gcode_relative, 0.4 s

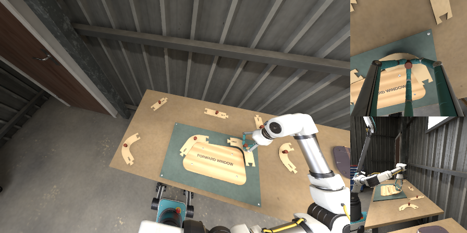R 557 -380 916, -1 -1 -100, -80 -60 1, 11, tips 0 -12 198, 9 6 198, -10 6 198. Base. Camera 301 2 1633, 47 9 -88, 17 -99 -1

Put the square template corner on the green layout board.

G91 G1 X0.1 Y-5.3 Z-11.5 A0.1 B0.0 C-0.5 S0.0
